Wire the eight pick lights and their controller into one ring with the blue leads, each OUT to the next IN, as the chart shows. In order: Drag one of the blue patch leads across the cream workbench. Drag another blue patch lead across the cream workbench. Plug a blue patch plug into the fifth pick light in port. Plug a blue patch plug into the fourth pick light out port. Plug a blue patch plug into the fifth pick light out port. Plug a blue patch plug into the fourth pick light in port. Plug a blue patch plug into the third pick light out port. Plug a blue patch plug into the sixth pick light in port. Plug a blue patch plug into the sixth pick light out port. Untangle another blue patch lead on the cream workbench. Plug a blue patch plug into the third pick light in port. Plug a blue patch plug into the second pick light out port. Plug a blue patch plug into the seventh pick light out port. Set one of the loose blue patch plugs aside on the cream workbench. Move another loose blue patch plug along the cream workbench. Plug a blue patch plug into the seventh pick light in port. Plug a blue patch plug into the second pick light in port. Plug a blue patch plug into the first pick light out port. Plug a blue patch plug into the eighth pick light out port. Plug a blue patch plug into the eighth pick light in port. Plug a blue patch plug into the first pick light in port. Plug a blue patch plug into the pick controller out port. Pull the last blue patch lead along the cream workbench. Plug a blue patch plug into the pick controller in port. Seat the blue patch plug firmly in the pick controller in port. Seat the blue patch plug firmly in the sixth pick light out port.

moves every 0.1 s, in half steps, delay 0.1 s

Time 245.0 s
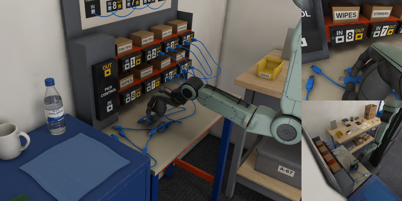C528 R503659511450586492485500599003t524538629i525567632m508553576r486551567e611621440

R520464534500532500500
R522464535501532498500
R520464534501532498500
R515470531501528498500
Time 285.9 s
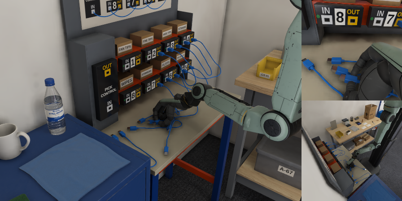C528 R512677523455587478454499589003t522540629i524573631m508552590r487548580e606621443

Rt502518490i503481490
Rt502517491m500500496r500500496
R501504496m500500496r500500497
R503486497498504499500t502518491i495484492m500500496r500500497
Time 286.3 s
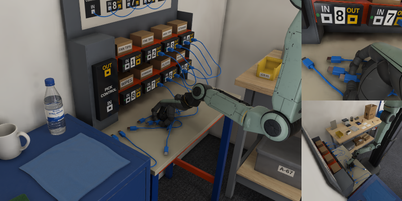C528 R512677523455587477454499589001t522541628i534569629m508553585r487548575e606621443

R505472495498510499500i493486492m500500496r500500497
R506468500500520500500t504519490i495484491m500500496r500501497
R507472504500528500500i501481489r500501497
R505476503500530500500t503519490m500500497r500501497
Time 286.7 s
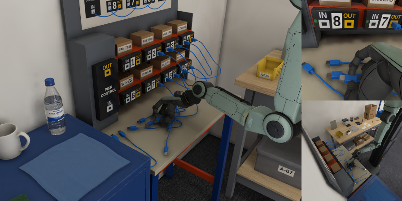C528 R513672523453586482464500593001t521542628i530570631m508553580r487549571e609621440

R505476505501530498500
R504476507501530498500t504520489i504480488m500501497r500501498
R504474509500530500500
R505468514500530500500
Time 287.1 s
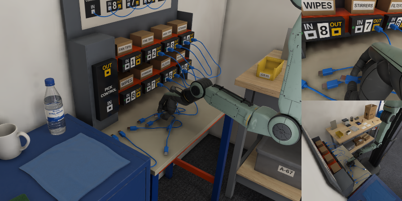C528 R514666525451587493487500599001t520541629i525570631m508553576r487550569e611621439

R506462518500530500500r500502499
R504458524500530500500
R505458526501530498500
R505456526501530498500
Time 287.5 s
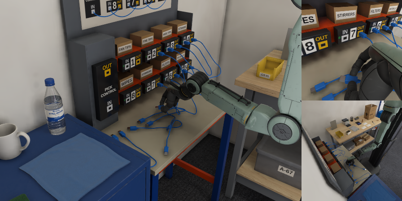C528 R515658530450586505510500599001t521541629i526570631m508554576r487552567e608621441

R504456526500530500500
R502466523500524500500
R502476517501518498500
R500486508
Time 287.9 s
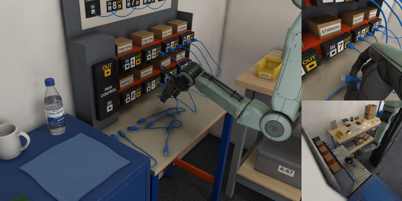C528 R517649535452586515530500595001t521541629i526570631m508554576r487552567e604621445

hold
hold
hold
R498502508500508500500
R494504515500518500500
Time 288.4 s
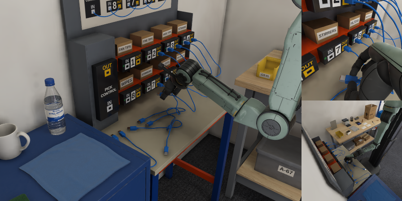C528 R517648536453587517533500594001t521541629i526570631m508554576r487552567e602621446

R490504522500524500500
R489506526500528500500
R488506528501532498500
R488508530501532498500
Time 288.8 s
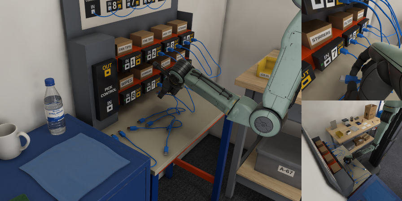C528 R515649542457586526551500586001t521541629i526570631m508554576r487552567e594620451

R486512536500528500500
R487518540500522500500
R482518537498514499500
R476514529
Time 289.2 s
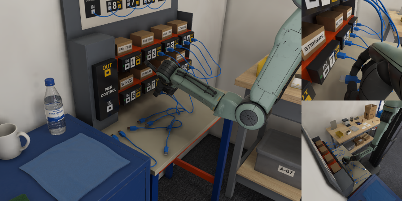C528 R512653550463587533567500575001t521541629i526570631m508554576r487552567e584618458

R481506516
hold
hold
hold
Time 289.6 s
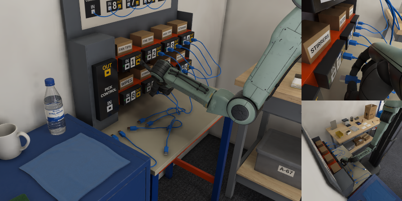C528 R509654553463587533567500574001t521541629i526570631m508554576r487552567e582617460

R498498501502504499500
R493498504504508499500
R490496506502508499500
R492496506502508499500
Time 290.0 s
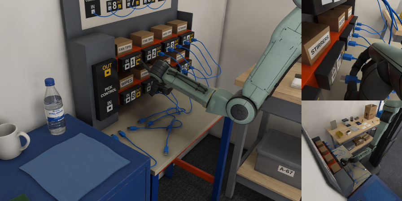C528 R508654554465586536570499571001t521541629i526570631m508554576r487552567e579616461

R492496508502508499500
R492498508502506499500
R489498510501504498500
R490502508
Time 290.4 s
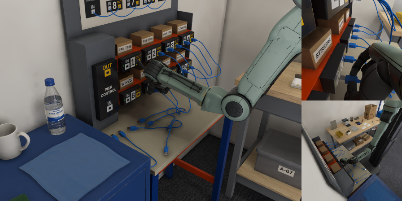C528 R506653556468586539574497568001t521541629i526570631m508554576r487552567e576615463

R493500504
hold
hold
hold
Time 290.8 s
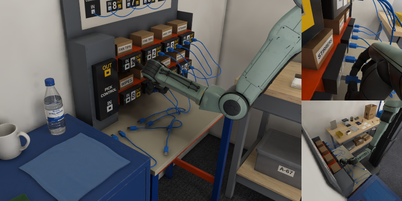C528 R506653556468586540574497567001t520542628i526570631m508554576r487552567e575614464

hold
hold
hold
hold
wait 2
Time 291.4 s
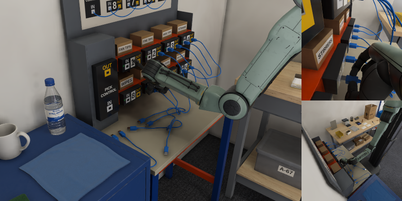C528 R506653556468586540574497567001t519542628i526570631m508554576r487552567e575614464

hold
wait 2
R503500497
R511500490
R511502490
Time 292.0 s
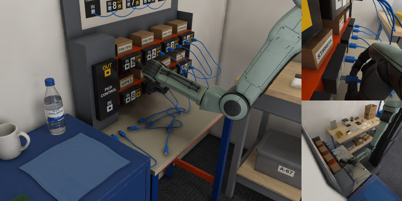C528 R507653556468586539574497567001t520542628i526570631m508554576r487552567e576615463

hold
Rt506520490
hold
hold
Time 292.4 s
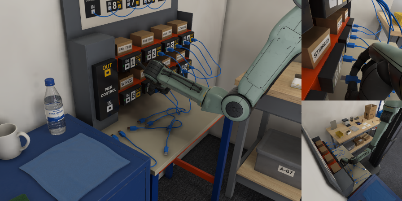C528 R507653555468586539574497567001t520541628i526570631m508554576r487552567e577615462

hold
R497498503499498502500
R492498508499498504500
R489500510499500504500
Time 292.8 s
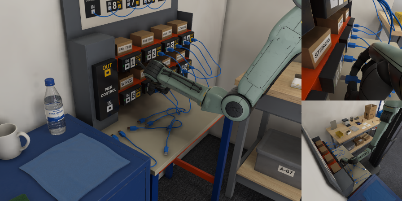C528 R506653556467586539573498568001t520541628i526570631m508554576r487552567e577615463

R489500510
R492498506
hold
hold
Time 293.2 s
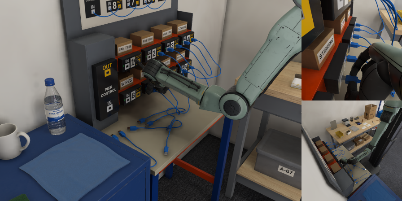C528 R505653557466586539574499568001t520541629i526570631m508554576r487552567e575614464

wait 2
R495500505499498502500
R490498508501498504500
R487498511501498504500
R485498510501498504500
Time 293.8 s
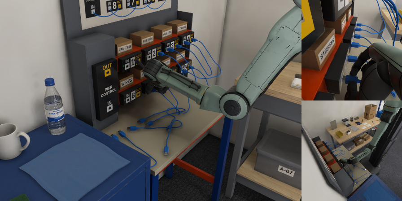C528 R504653557464585538573500568001t520541629i526570631m508554576r487552567e575614464

R482498512500498506500
R480498513498496506500
R480500513499496504500
R480498511501496504500
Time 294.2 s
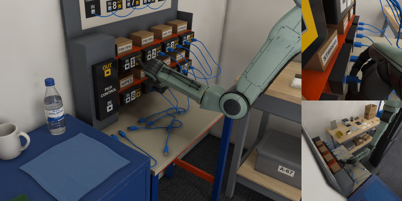C528 R503653558461584537572503570001t518542628i526570631m508554576r487552567e575614465

R482498512501498504500
hold
hold
hold
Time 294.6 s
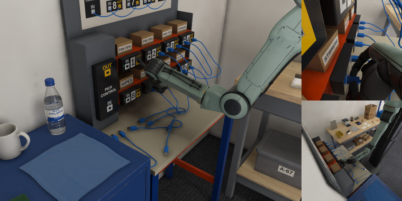C528 R502653559459583537571504570001t517542628i526570632m508554576r487552567e576614464

R488498505t507517492i502482489m500500501r500499501
R494498500t506508496i501492494m500499506r500498505
R496500501t505497500i499503498m500498509r500496509
R496496501t504493501i498508499m500500508r500498508
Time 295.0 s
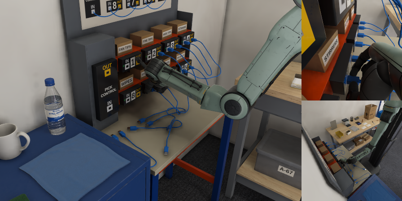C528 R502653558459583537571504570001t518542628i526571631m508553579r487551570e576615464

R503474497t503492502i498508500m500500508r500499507
R512454485t502493501i498506500m500501506r500500505
R505456456t501498500i499502500m500500504
R491470431500498500500i500499500
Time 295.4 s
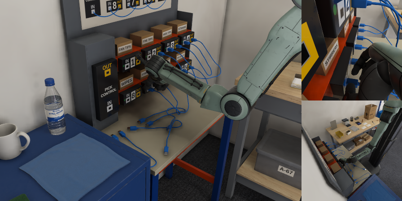C528 R503646556458583537571504570013t523534629i523579630m508553589r487549579e578616462

R485486422501492498500t499501500i500499500
R486498428499482496500
R496506451499474496500
R507506475499466496500
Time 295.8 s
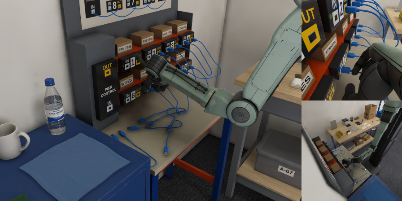C528 R500643540457584533564502577012t522534629i523578630m508552589r487549580e583618455

R512506485499462496500
R512506485501462496500
R512506485501464496500
R512506485501464496500
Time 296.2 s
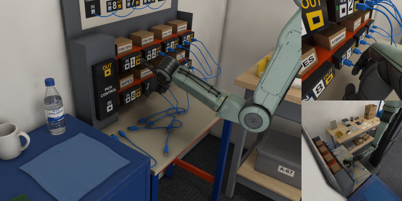C528 R503645536453586521540500592012t522534629i523578630m508552589r487549580e593620451

R512506485501464496500
R510506484501464496500
R510504484501464496500
R512506485499464496500
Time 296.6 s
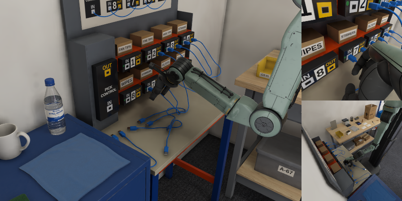C528 R505646532452587508513499599012t522534629i523579630m508552589r487549580e600621448

R510506486499464496500
R510506486501464496500
R510504486501464498500
R510504484501462496500
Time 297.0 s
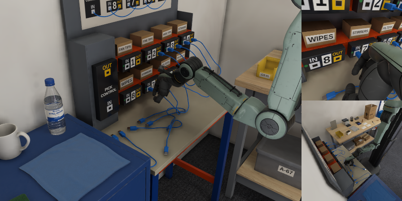C528 R507648528455589495485498599012t522534629i523578630m508552589r487549580e603621446

R510506484501462496500
R510506484499464496500
R510506484499464496500
R508514486501466496500
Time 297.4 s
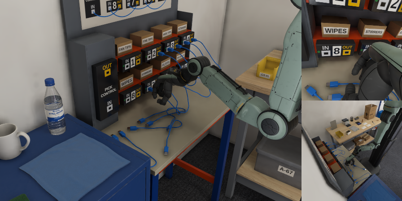C528 R510649524461590483458499591012t522534629i523579630m508552589r487549580e604621446

R507550489501474496500
R504582493499484498500
R503580497
R502560501
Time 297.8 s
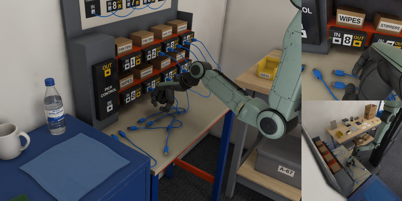C528 R511661521467591476443500582012t522534629i523579630m508552589r487549580e604621445

R500534500
hold
hold
hold
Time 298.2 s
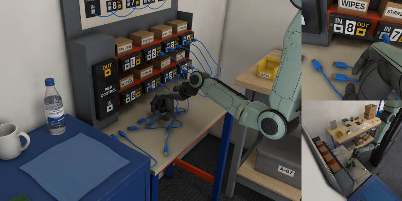C528 R511668521466591477443500582012t522534629i523579630m508552589r487549580e605621445

R484512500500498500500
R465526501500496500500
R460532502
R468534502500498500500
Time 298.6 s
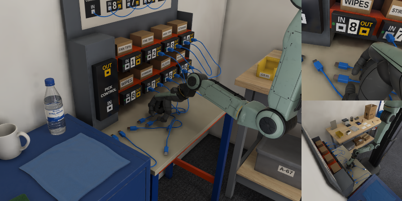C528 R506671521467591476442500581012t522534629i523579630m508552589r487549580e602621448

R484534500
R496526499502500501500
R502514499
hold
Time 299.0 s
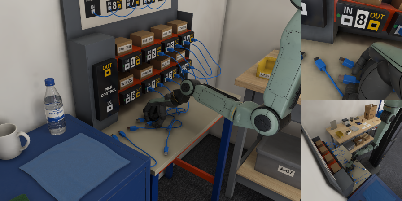C528 R503677522467591476441500581011t522535629i523578630m508552589r487549580e600621450

hold
hold
hold
hold
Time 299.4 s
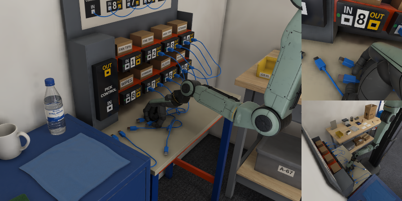C528 R503677522467591476441500581011t523535628i523578630m508552589r487549580e600621449

Ri500499501
hold
Rt499499501
hold
Rt499500500i500498500
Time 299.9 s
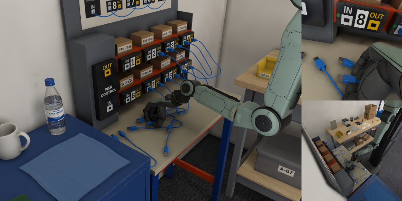C528 R503677522467591477441499581011t523535629i523578631m508552589r487549580e600621449

Rt499504500i500495500
R502506501
Rt500504500i501495500
Ri501495500
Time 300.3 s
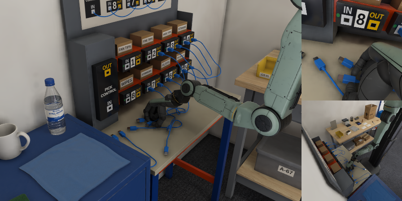C528 R503677522467591477441499581006t523538628i524573631m508552589r487549580e600621450

Rt500502500i501495500
Rt500499501i500499500
Rt500505498i501494497m500500499r500500498
R501504496t501513494i502486492m500500496r500500496
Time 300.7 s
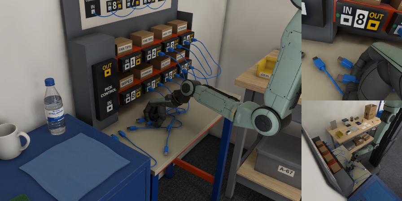C528 R503677522467591477441499581004t523539628i524571631m508552589r487549580e600621450

R502486484498502499500t502519491i504481489
R504462470498504499500i504481489m500500496r500500496
R501448449499510502500t501517492i503483490m500500496r500500497
R502446430499516502500t501519491i504481489m500500496r500500497
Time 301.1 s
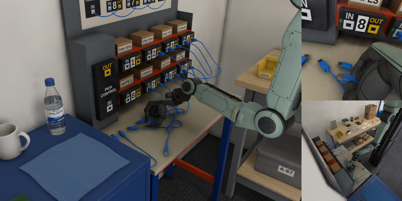C528 R504670515465591477445500583002t524540628i525570631m508553584r487549575e604621445

R507446434498524501500m500500496r500500497
R514448446498530501500t501518490m500500496r500501497
R518450457498532501500r500501497
R520452464498532501500i504481488m500500497r500501497
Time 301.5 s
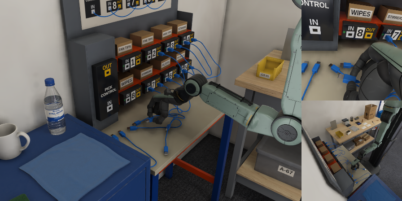C528 R506659503460590485464500593002t522540628i524570631m508553579r487549571e614621438

R523450469499532502500m500501497r500501497
R523448475499534502500
R524444486499534502500
R525438498499532502500r500502499
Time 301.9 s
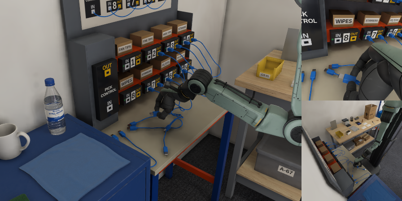C528 R511647498455589496489499599002t522540628i524570631m508554576r487550568e620620437

R526438505498532501500
R525438507498532501500
R521446506499528502500
R517458505500522500500
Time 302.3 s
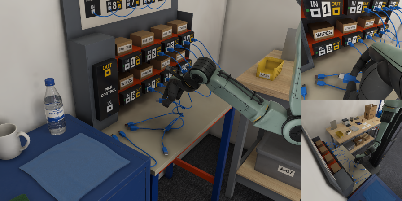C528 R517633499453588506512500599002t522540628i524570631m508554576r487552567e617621439

R509476504
R501492502
Rt502517491i504482488m500500499
Rt502513493i503486491m500501498r500500499
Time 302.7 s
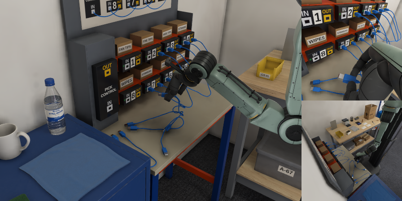C528 R518630500454588508517500599002t522540628i524570631m508554576r487552567e615621440

R500500500500502500500t501508496i502490494
Rt501507496
hold
Rm500500501
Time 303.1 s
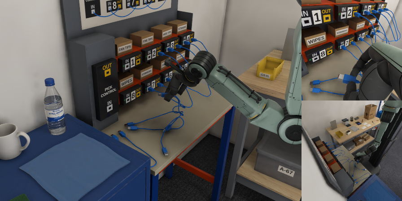C528 R518630500454588509518500598003t522539628i524569631m508555574r487552566e615621440

hold
hold
hold
hold
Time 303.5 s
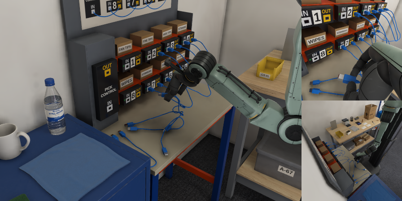C528 R518630500454588509518500598003t522539628i524569631m508555575r487552566e615621440

hold
hold
hold
R508488500501508502500
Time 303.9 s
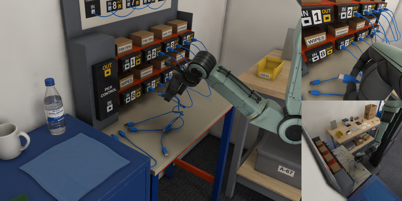C528 R518630500454588509518500598003t522539628i524569631m508555575r487552566e615621440

R514476502502516507500
R518470501504520509500
R520468501504522507500t500508497r500500501
R520466501504522507500t500509496i502490494
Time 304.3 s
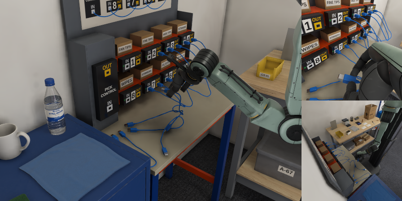C528 R522624501451585518532499595003t522539628i524569631m508555575r487552567e615621441

R518466501504522509500t500511496i502488493
R518466501504522509500t501513495i503486492
R518466501504522507500t501515493i503484490
R518466501504524507500t501517492i504483489
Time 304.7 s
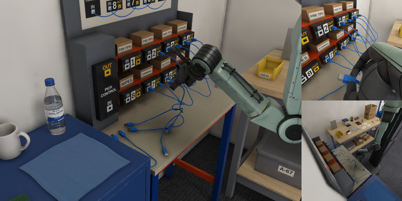C528 R526616501449581529548498588003t522540628i526569631m508555575r487552567e613621442

R516468500502524509500t501518491i502481488
R516472502502520507500i500482489
R512476501503516505500i504481488
R508486500501510502500t504516492i504483488
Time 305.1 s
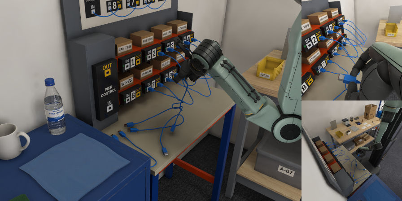C528 R530609502449577539561500579003t519540628i524569631m508555575r487552567e609621443

R502496501t503512495i503486491m500500499r500500499
Rt503508497i502490494
hold
Rt502508497
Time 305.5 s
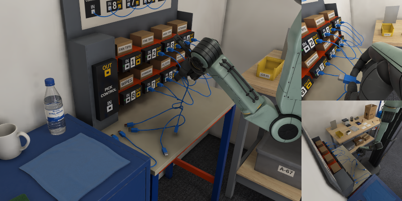C528 R530609502450577540562500579003t520539628i524569631m508555574r487552567e608621443

Rm500500501
hold
hold
hold
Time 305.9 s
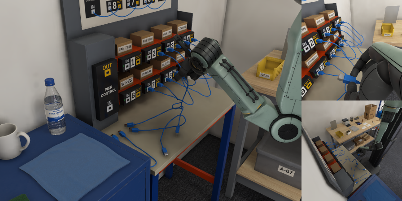C528 R530609502450577540562500579003t520539628i524569631m508555575r487552566e608621443

hold
R509512513497500497500
R518526527494500492500
R524534535491500487500t502509496i502490494r500500501
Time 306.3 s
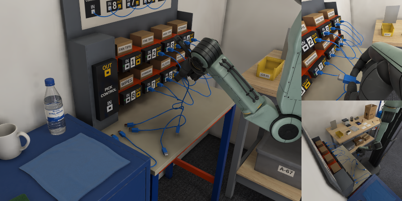C528 R532612505452579538562500579003t520539628i524569631m508555575r487552566e610621443

R525536540491500487500t502511495i503488492
R522534541491500487500t502513494i503486491
R522532543491500487500t502515493i503485490
R523530545491500487500t502517492i502483489
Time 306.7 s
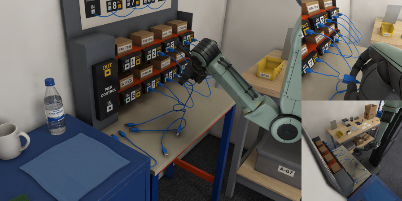C528 R537620514460586531561500579003t520539628i525569631m508555575r487552567e610621442

R523528547491502487500t503519491i504481488
R520526549491502485500
R520524551491500485500t503520490i502480487
R517520546490500489500
